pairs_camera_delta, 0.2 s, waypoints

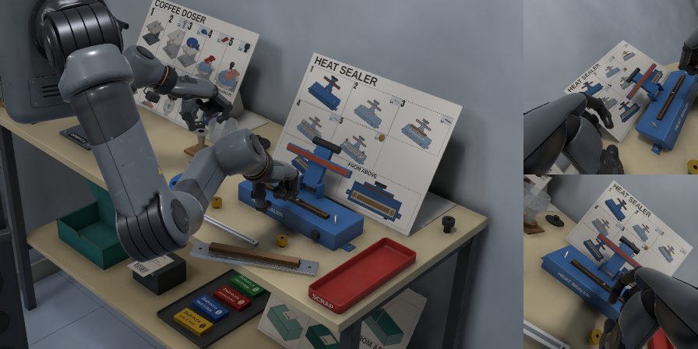R 26 60 1711, 4 81 58, 67 -46 58, 10, tips 17 27 107, 26 65 108, 6 43 74, -13 40 66. L -112 -113 1858, 28 79 55, -92 39 -10, 13, tips 18 -26 107, 26 -67 109, 6 -44 75, -13 -40 67. Base. Camera 1001, 2 -87 -50

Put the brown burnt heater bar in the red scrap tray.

R: position x=+23 y=-20 z=+38 rotation rx=+0.0 ry=+5.4 rz=+2.6 grip=+1 thumb thumb_x=+0 thumb_y=+0 thumb_z=+0 index index_x=+0 index_y=-1 index_z=+0 middle middle_x=+0 middle_y=+0 middle_z=+0 ring ring_x=+0 ring_y=+0 ring_z=+0 | L: position x=+0 y=+0 z=+0 grip=-1 thumb thumb_x=+0 thumb_y=+0 thumb_z=+0 index index_x=+0 index_y=+0 index_z=+0 middle middle_x=+0 middle_y=+0 middle_z=+0 ring ring_x=+0 ring_y=+0 ring_z=-1
